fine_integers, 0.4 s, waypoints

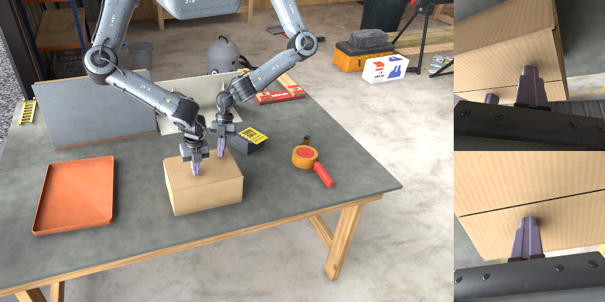R 393 -191 148, 0 0 -100, 13 99 0, 0. L 336 -65 152, 33 -26 -91, 61 80 0, 0. Base. Camera 1311 -503 999, -71 34 -62, 42 91 1
39273,-19082,14794,2057,31329,66,0,33644,-6453,15179,8708,25805,-1936,0,0,0,0

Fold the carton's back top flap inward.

39099,-18869,21446,1922,31172,70,41,33513,-6212,21689,8706,25798,-1916,14,8,-21,0
